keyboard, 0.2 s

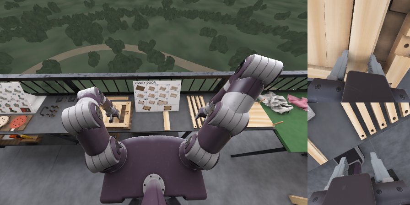R 349 710 301, 0 100 1, 95 0 -31, 53. L -344 863 379, -3 100 0, 100 3 1, 47. Base. Camera 905, 0 85 53, 100 0 0

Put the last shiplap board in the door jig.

L> d1 f4 j2 x10
